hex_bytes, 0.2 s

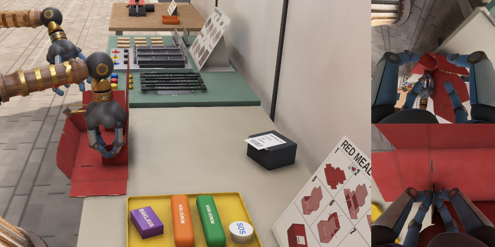R -221 656 1232, 6 100 1, 63 -4 78, 2, tips 0 -11 176, 11 2 176, 1 11 175, -10 -2 175. L -400 557 1571, 37 79 -50, 24 44 87, 100, tips 0 59 179, 60 0 179, 0 -60 179, -60 0 179. Base. Camera 705, 1 41 91, 100 -3 0

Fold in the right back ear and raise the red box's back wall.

800800800800800800FFF8008008008008008008008008008008008007F48CA7B08157A67A37D6800800800800800800800800800800800800800800800
